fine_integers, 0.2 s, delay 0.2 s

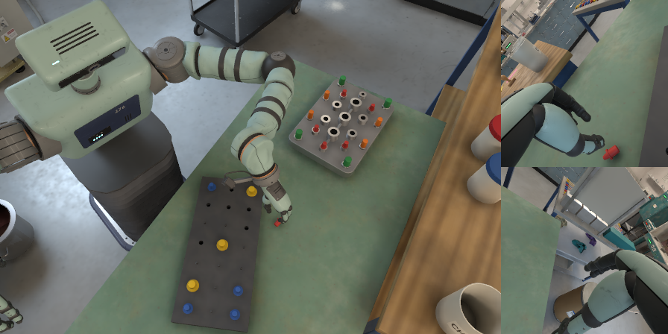R 508 -325 334, 0 0 -100, 98 -21 0, 81, tips 13 -10 103, 18 89 104, 3 90 105. L 639 154 105, 0 -4 -100, -100 -10 1, 13, tips 13 -21 105, 13 -57 105, 5 -36 63. Base. Camera 845 -125 908, -37 35 -86, 68 74 1
50785,-32469,33422,24429,19749,8,8060,1265,-1034,10330,1782,8897,10428,341,8961,10529,63939,15416,10489,23037,-20881,427,1315,1284,-2105,10496,1314,-5719,10493,549,-3641,6275,0,0,0

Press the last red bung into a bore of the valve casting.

50789,-32472,33423,24434,19758,17,8060,1258,-1031,10331,1784,8896,10429,337,8961,10529,63884,15122,8156,24389,-22080,-3128,1295,1287,-2109,10500,1302,-5741,10490,461,-3642,6232,12,9,-2
